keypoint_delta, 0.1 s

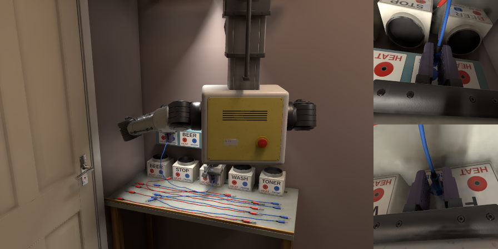R 145 782 1724, 8 98 18, -94 1 35, 21. L -106 577 1829, 3 99 10, -94 -1 35, 11. Base. Camera 838, 0 26 97, 100 1 0

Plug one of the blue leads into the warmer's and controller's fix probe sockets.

R500500500 L502497504513500497493500504
